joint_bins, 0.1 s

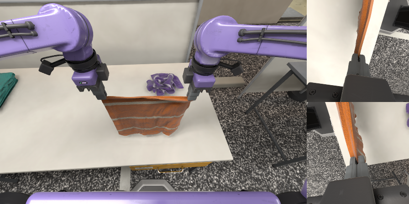R joints 143 40 56 116 -25 -94 -4, 412 -135 1156, 0 1 -100, 100 4 0, 5. L joints 143 49 61 119 -22 -105 6, 396 170 1181, 0 -1 -100, -100 -5 0, 3. Torso joints 817. Base. Head 0 54. Camera 123 0 1523, 58 0 -81, 0 -100 0

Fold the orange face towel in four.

128 128 128 128 128 128 128 17 128 128 128 128 128 128 128 0 128 128 128 128 128 128
